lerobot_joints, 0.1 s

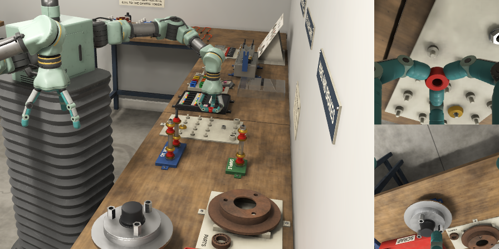R joints 109 70 -84 116 -126 138 120, 382 -368 284, 0 0 -100, 55 84 0, 142, tips 0 -82 147, 71 41 147, -71 41 147. L joints 92 63 -109 90 -114 86 -13, 486 441 49, 0 0 -100, 97 -25 0, 19, tips 0 17 131, 15 -8 131, -16 -9 132. Torso joints 406. Base. Camera 1246 -1190 776, -43 81 -40, 87 49 3
{"right_j1.pos": 109.4, "right_j2.pos": 69.6, "right_j3.pos": -84.3, "right_j4.pos": 116.2, "right_j5.pos": -125.7, "right_j6.pos": 138.0, "right_j7.pos": 120.1, "right_grip.pos": 100, "right_thumb_x.pos": 0.0, "right_thumb_y.pos": -81.8, "right_thumb_z.pos": 146.7, "right_index_x.pos": 70.7, "right_index_y.pos": 40.8, "right_index_z.pos": 146.7, "right_middle_x.pos": -70.7, "right_middle_y.pos": 40.8, "right_middle_z.pos": 146.7, "left_j1.pos": 91.9, "left_j2.pos": 63.4, "left_j3.pos": -108.9, "left_j4.pos": 89.6, "left_j5.pos": -114.0, "left_j6.pos": 86.0, "left_j7.pos": -13.3, "left_grip.pos": 13, "left_thumb_x.pos": 0.0, "left_thumb_y.pos": 17.2, "left_thumb_z.pos": 131.2, "left_index_x.pos": 14.9, "left_index_y.pos": -8.0, "left_index_z.pos": 130.8, "left_middle_x.pos": -16.1, "left_middle_y.pos": -9.1, "left_middle_z.pos": 131.7, "t1.pos": 406.3, "forward.pos": 0.0, "left.pos": 0.0, "turn_left.pos": 0.0}

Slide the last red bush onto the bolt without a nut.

{"right_j1.pos": 108.9, "right_j2.pos": 69.7, "right_j3.pos": -84.2, "right_j4.pos": 116.3, "right_j5.pos": -125.6, "right_j6.pos": 137.5, "right_j7.pos": 120.4, "right_grip.pos": 100, "right_thumb_x.pos": 0.0, "right_thumb_y.pos": -81.8, "right_thumb_z.pos": 146.7, "right_index_x.pos": 70.7, "right_index_y.pos": 40.8, "right_index_z.pos": 146.8, "right_middle_x.pos": -70.7, "right_middle_y.pos": 40.8, "right_middle_z.pos": 146.8, "left_j1.pos": 96.2, "left_j2.pos": 60.1, "left_j3.pos": -108.0, "left_j4.pos": 97.1, "left_j5.pos": -115.7, "left_j6.pos": 91.6, "left_j7.pos": -5.1, "left_grip.pos": 3, "left_thumb_x.pos": 0.0, "left_thumb_y.pos": 5.5, "left_thumb_z.pos": 123.5, "left_index_x.pos": -1.9, "left_index_y.pos": 0.2, "left_index_z.pos": 118.9, "left_middle_x.pos": 2.6, "left_middle_y.pos": 1.4, "left_middle_z.pos": 117.8, "t1.pos": 408.6, "forward.pos": 0.0, "left.pos": 0.0, "turn_left.pos": 0.0}
